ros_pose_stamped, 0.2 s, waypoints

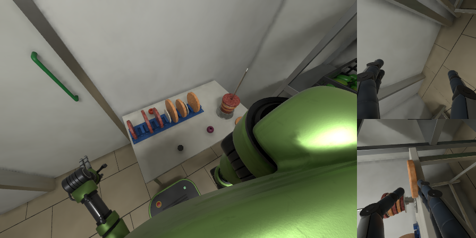R 201 -684 13, 70 -69 -18, -13 13 -98, 27, tips 0 -34 145, 12 10 156, -12 10 155. L 477 334 95, 74 22 -64, -61 -18 -77, 126, tips 0 75 145, 12 -74 147, -12 -74 147. Base. Head -29 56. Camera 94 -35 841, 50 -27 -83, -48 -88 0
right_pose: {position: {x: 0.2010, y: -0.6841, z: 0.0128}, orientation: {x: -0.299, y: 0.708, z: -0.590, w: 0.247}}
right_gripper: {position: 0.0267}
right_thumb: {thumb_x: 0.0000, thumb_y: -0.0336, thumb_z: 0.1454}
right_index: {index_x: 0.0115, index_y: 0.0105, index_z: 0.1559}
right_middle: {middle_x: -0.0115, middle_y: 0.0099, middle_z: 0.1553}
left_pose: {position: {x: 0.4771, y: 0.3344, z: 0.0954}, orientation: {x: -0.723, y: 0.544, z: -0.256, w: 0.342}}
left_gripper: {position: 0.1261}
left_thumb: {thumb_x: 0.0000, thumb_y: 0.0752, thumb_z: 0.1454}
left_index: {index_x: 0.0115, index_y: -0.0741, index_z: 0.1465}
left_middle: {middle_x: -0.0115, middle_y: -0.0741, middle_z: 0.1465}
base: {forward: 0.0000, left: 0.0000, turn_left: 0.000}
head: {pan: -0.499, tilt: 0.971}

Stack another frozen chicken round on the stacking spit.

right_pose: {position: {x: 0.2006, y: -0.6839, z: 0.0033}, orientation: {x: -0.299, y: 0.708, z: -0.590, w: 0.247}}
right_gripper: {position: 0.0269}
right_index: {index_x: 0.0115, index_y: 0.0106, index_z: 0.1551}
right_middle: {middle_x: -0.0115, middle_y: 0.0099, middle_z: 0.1557}
left_pose: {position: {x: 0.4770, y: 0.3344, z: 0.0863}, orientation: {x: -0.723, y: 0.543, z: -0.256, w: 0.342}}
